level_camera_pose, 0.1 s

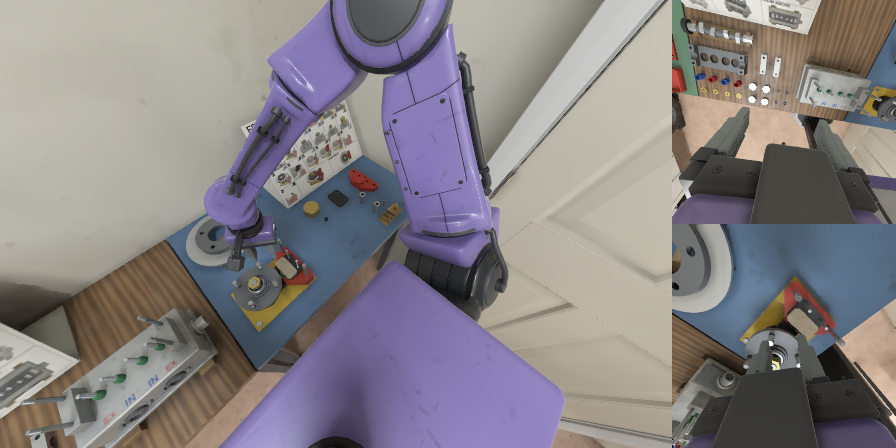R -182 510 253, -1 100 0, 99 1 17, 38. L -565 280 -121, 0 100 0, 70 0 72, 94. Base. Head -46 56. Camera 659, 0 83 56, 100 0 0
R455628313499600500599501517038 L359570220500600500570500572094 B500500500 E500500

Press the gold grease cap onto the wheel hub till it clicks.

R461629329499600499595501532038 E501500
